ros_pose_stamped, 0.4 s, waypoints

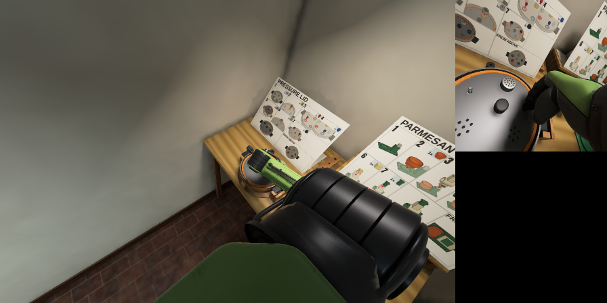R 281 -431 81, 0 0 -100, -32 -95 0, 18, tips 14 29 124, 24 62 126, 6 61 125, -10 43 56. Base. Head -37 54. Camera 107 -44 785, 46 -35 -81, -61 -80 0
pose: {position: {x: 0.2808, y: -0.4310, z: 0.0806}, orientation: {x: -0.986, y: 0.165, z: -0.002, w: 0.001}}
gripper: {position: 0.0179}
thumb: {thumb_x: 0.0140, thumb_y: 0.0289, thumb_z: 0.1242}
index: {index_x: 0.0238, index_y: 0.0622, index_z: 0.1258}
middle: {middle_x: 0.0061, middle_y: 0.0614, middle_z: 0.1248}
ring: {ring_x: -0.0098, ring_y: 0.0430, ring_z: 0.0560}
base: {forward: 0.0000, left: 0.0000, turn_left: 0.000}
head: {pan: -0.650, tilt: 0.950}

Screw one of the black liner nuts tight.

pose: {position: {x: 0.2821, y: -0.4318, z: 0.0804}, orientation: {x: -0.968, y: 0.249, z: 0.000, w: -0.009}}
gripper: {position: 0.0028}
thumb: {thumb_x: 0.0176, thumb_y: 0.0447, thumb_z: 0.1200}
index: {index_x: 0.0228, index_y: 0.0534, index_z: 0.1231}
middle: {middle_x: 0.0058, middle_y: 0.0552, middle_z: 0.1227}
ring: {ring_x: -0.0098, ring_y: 0.0433, ring_z: 0.0556}
